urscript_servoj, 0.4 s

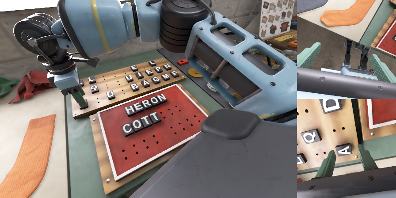R joints 140 12 -103 75 -73 85 -18, 583 -37 862, 0 0 -100, -98 19 0, 50. L joints 169 43 -83 103 -47 115 -108, 378 210 1134, 0 0 -100, 0 -100 0, 110. Torso joints 273. Base. Head -38 48. Camera 216 -48 1172, 53 -41 -74, -61 -79 0
servoj([2.4476, 0.2035, -1.7903, 1.3025, -1.2768, 1.4867, -0.3183]) # right
rq_move(140) # right
servoj([2.9483, 0.7574, -1.4521, 1.8014, -0.8215, 2.0106, -1.8866]) # left
rq_move(0) # left
set_torso([0.273])
set_base([0.000, 0.000, 0.0000])
set_head([-0.6618, 0.8382])

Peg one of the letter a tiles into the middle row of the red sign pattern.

servoj([2.4313, 0.1668, -1.7959, 1.2425, -1.2905, 1.4833, -0.3409]) # right
set_base([0.000, 0.000, -0.0003])
